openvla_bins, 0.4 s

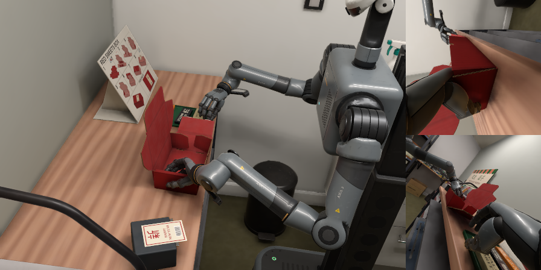R 28 -73 1690, -38 93 4, -41 -13 -90, 28, tips 16 24 124, 26 69 125, 6 69 124, -15 70 121. L -104 151 1351, -83 38 41, -15 55 -82, 23, tips 17 -28 123, 26 -71 124, 6 -65 124, -14 -65 121. Base. Camera 931, 6 -82 -56

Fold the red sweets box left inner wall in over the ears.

130 106 113 128 128 128 92 129 124 128 129 132 128 128 132 128 127 132 128 123 130 131 125 142 116 1 128 121 126 127 133 127 128 131 128 128 129 128 128 128 128
